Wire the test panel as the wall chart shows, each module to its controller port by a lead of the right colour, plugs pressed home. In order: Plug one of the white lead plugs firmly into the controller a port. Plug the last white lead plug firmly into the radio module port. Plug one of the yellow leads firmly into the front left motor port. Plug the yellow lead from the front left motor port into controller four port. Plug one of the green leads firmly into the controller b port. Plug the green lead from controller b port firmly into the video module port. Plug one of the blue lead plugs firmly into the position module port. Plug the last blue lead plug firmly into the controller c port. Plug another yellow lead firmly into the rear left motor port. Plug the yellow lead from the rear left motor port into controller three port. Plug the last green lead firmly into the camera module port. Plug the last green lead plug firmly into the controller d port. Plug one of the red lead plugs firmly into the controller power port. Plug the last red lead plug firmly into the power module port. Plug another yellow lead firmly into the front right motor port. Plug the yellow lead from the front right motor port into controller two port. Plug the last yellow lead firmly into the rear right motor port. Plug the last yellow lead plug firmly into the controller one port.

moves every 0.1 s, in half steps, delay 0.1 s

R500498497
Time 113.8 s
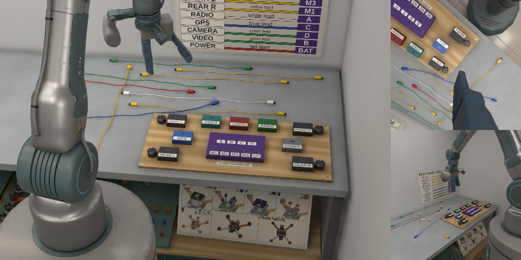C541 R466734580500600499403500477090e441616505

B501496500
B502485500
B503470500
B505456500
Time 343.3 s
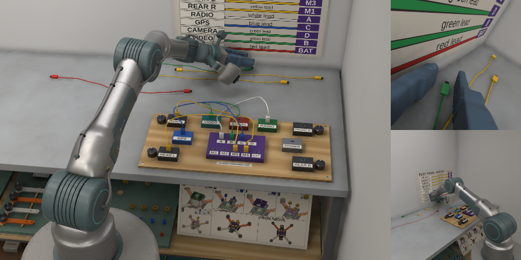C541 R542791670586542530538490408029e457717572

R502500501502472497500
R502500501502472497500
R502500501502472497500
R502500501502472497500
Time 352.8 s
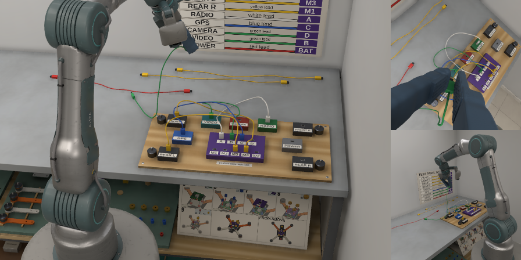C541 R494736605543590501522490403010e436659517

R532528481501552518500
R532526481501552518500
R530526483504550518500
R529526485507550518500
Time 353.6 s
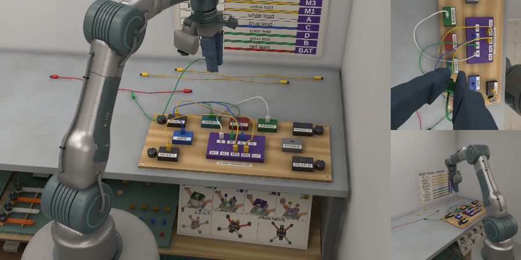C541 R508749599509599485449492414010e453668529

R530524487515552514500
R531526489516552512500
R533526490517550510500
R533526490516550509500
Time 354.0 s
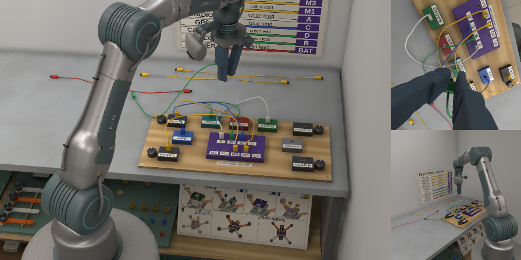C541 R515755597494600495421492439010e460671528

R532528487517552508500
R531534489519552504500
R531540489520550503500
R524558491519546502500
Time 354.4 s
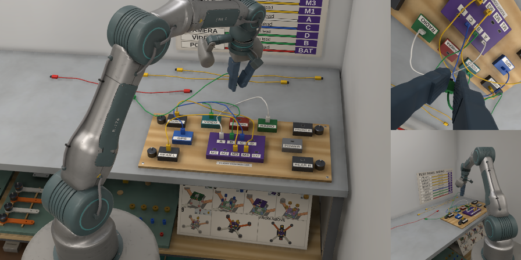C541 R522762595489599510404492472010e465670524

R519576492514540501500
R505580494508524499500
R495574496504510498500
R488560499
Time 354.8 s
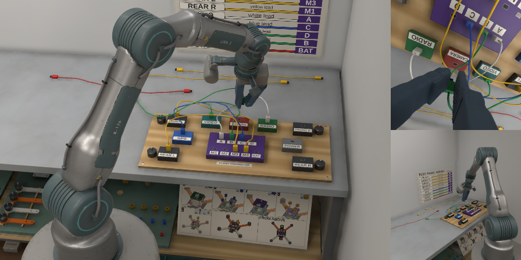C541 R526777593493597523400493499010e468671522

R491544498
R494522498
R497504498502500501500
hold
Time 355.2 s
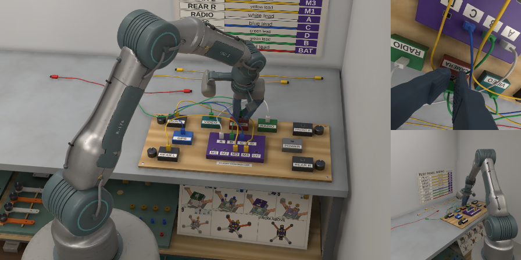C541 R525788594494597524400493500010e469673524

hold
hold
hold
hold
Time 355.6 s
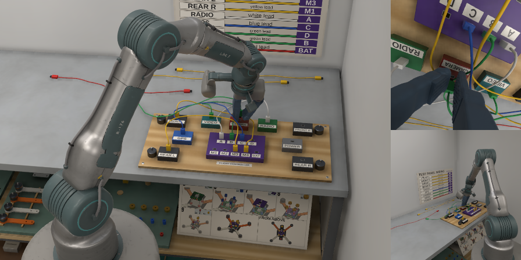C541 R525788594493597524400493501010e470673524

hold
hold
hold
hold
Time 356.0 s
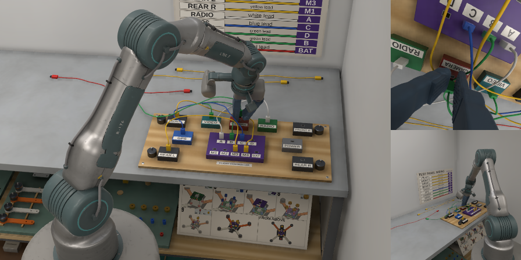C541 R525788594493597524400493500010e470673524

hold
hold
hold
hold
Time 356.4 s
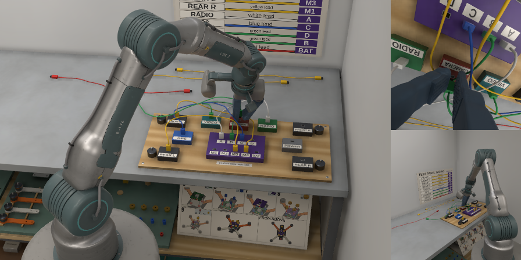C541 R525788594493597524400493500010e470673524

R497498498
R487498490494500501500
R478498486492500501500
R483502490
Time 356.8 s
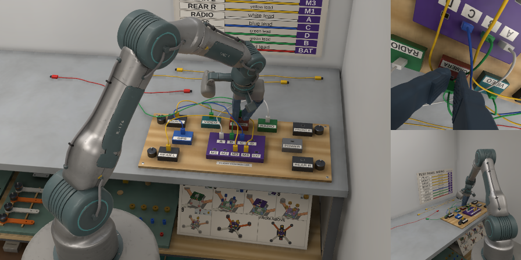C541 R524788593493597523400493501010e469673524

R492506494
R498506499
R500504500
R505502504
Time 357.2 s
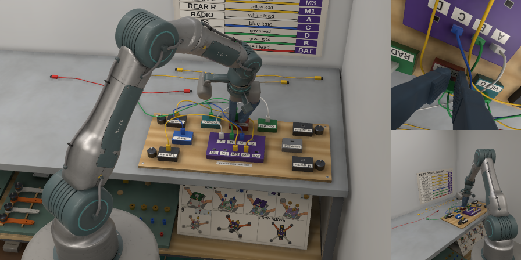C541 R522789592493598520400492501010e469673525

R510498507
R511496508
R512498507
R514498508
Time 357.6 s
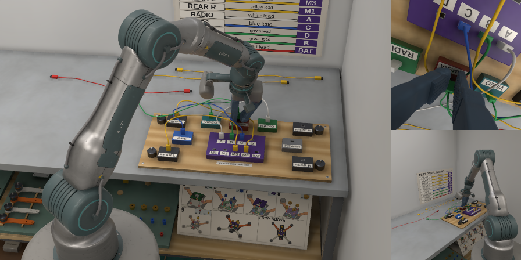C541 R523790593492598520400492501010e470674526

R514496511
R509496514
R504498515
R500496510
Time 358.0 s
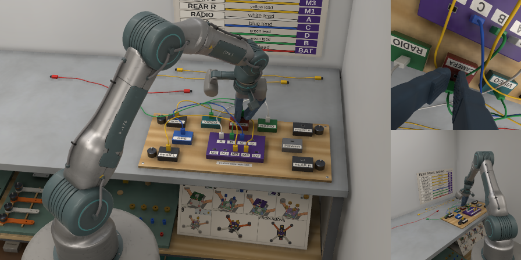C541 R526790596492598520400492501010e472677528

hold
R493494492
R489492484
R490488480
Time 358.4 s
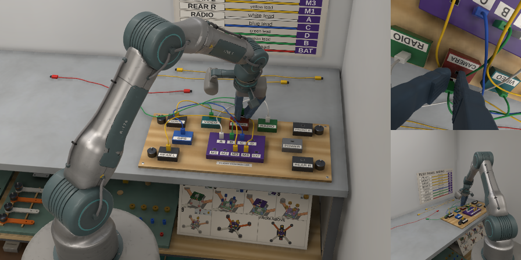C541 R526790597493598520400492501010e472677528

R494484481
R498490486
hold
hold
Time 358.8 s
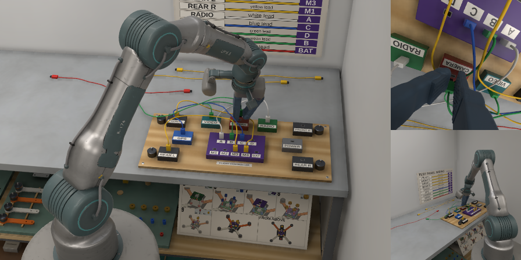C541 R525788594493598521400492501010e470674526

R498496499
hold
hold
R495502496503500500500
R492506497507502500500
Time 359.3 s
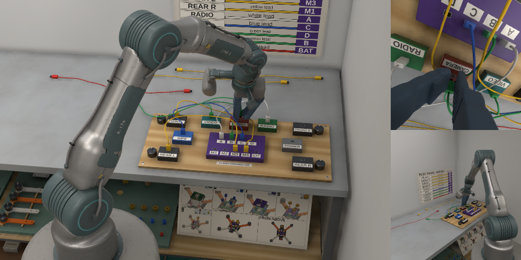C541 R525788594493598521400492501010e470674526

R494508498
R497506498
R498506499
R498506499
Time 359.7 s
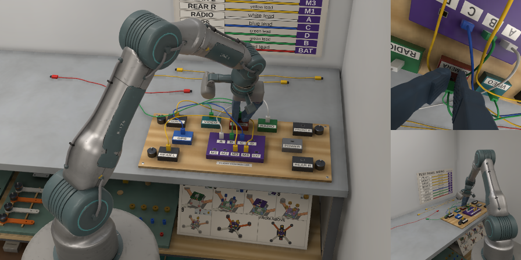C541 R524790594493597523400492501010e470674525

R497504498
R496502499499500502500
R497502498
hold
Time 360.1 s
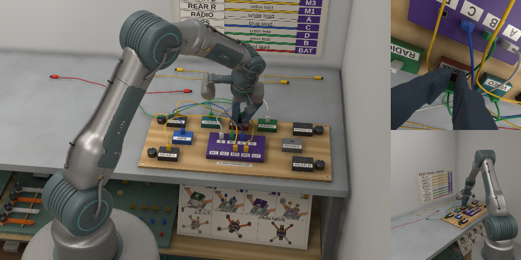C541 R524790594492597523400492502010e470674525

R498502499496498502500
R498502499492498501500
R498504499492500501500
hold
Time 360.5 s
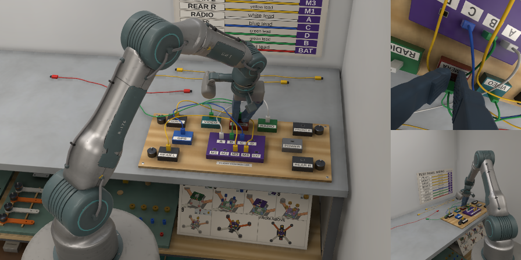C541 R524790594492598520400491501010e471675526

hold
R497504498500494500500
R497506498499492502500
R497506498497504500500
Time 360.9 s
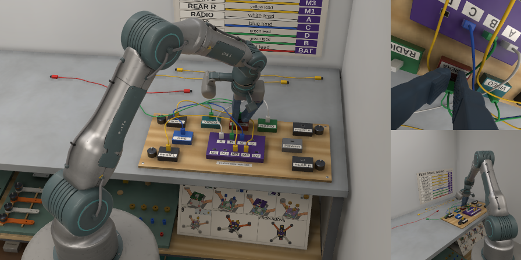C541 R524790594491598519400491499010e471676527

R497508498497516500500
R497508498499508502500
R497506498499496502500
R498502496500494500500
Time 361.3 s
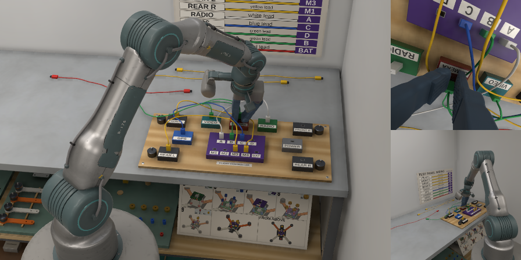C541 R524790594491598519401491504010e471676527

R498498496500496500511
R500496497500498500500
hold
hold
